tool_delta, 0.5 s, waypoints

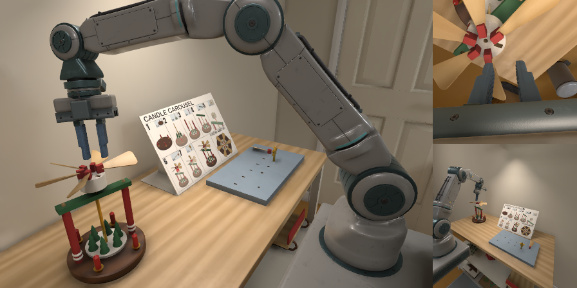R -264 249 533, 7 98 -20, 99 -5 13, 26. Base. Camera 544, 0 40 92, 100 1 0

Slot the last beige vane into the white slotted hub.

R631645500514497560500 B500500500
